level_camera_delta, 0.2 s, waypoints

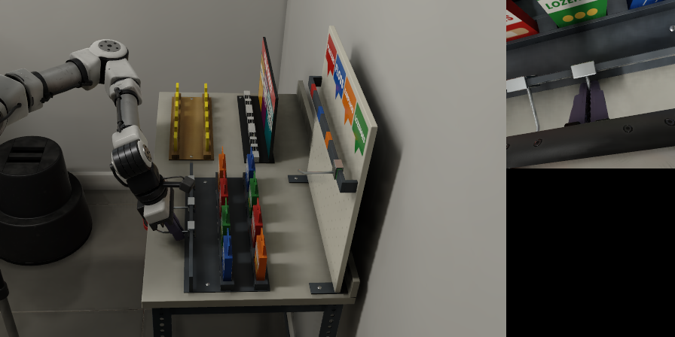R -106 945 979, 41 91 3, 8 -1 -100, 3. Base. Camera 971, 4 61 79, 100 -6 0

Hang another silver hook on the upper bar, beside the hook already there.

R500486500500500500497 B500500500
